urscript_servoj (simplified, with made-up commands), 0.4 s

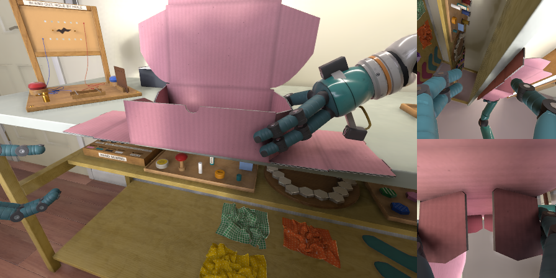R joints 73 48 -48 94 -70 51 33, 511 27 816, -6 87 -50, -100 -7 0, 126, tips 0 -94 133, 12 77 145, -12 77 144. L joints 3 23 36 89 -55 73 -82, 380 405 723, 77 -64 0, 19 22 96, 71, tips 0 45 146, 12 -43 147, -12 -44 147. Torso joints 381. Base. Head 17 25. Camera 183 27 936, 86 26 -43, 29 -96 0
right: servoj([1.2780, 0.8401, -0.8379, 1.6326, -1.2136, 0.8936, 0.5789])
right: rq_move(0)
right: set_thumb([0.000, -0.094, 0.133])
right: set_index([0.012, 0.077, 0.145])
right: set_middle([-0.012, 0.077, 0.144])
left: servoj([0.0441, 0.4034, 0.6231, 1.5512, -0.9669, 1.2677, -1.4256])
left: rq_move(110)
left: set_thumb([0.000, 0.045, 0.146])
left: set_index([0.012, -0.043, 0.147])
left: set_middle([-0.012, -0.044, 0.147])
set_torso([0.381])
set_base([0.000, 0.000, 0.0000])
set_head([0.2958, 0.4446])

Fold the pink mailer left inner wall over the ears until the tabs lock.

right: servoj([1.2783, 0.8373, -0.8386, 1.6266, -1.2086, 0.8997, 0.5789])
right: set_thumb([0.000, -0.081, 0.141])
right: set_index([0.012, 0.067, 0.148])
right: set_middle([-0.012, 0.070, 0.147])
left: servoj([0.1069, 0.3974, 0.5741, 1.5925, -1.0287, 1.1716, -1.3638])
left: rq_move(109)
left: set_index([0.012, -0.044, 0.147])
set_head([0.2936, 0.4446])
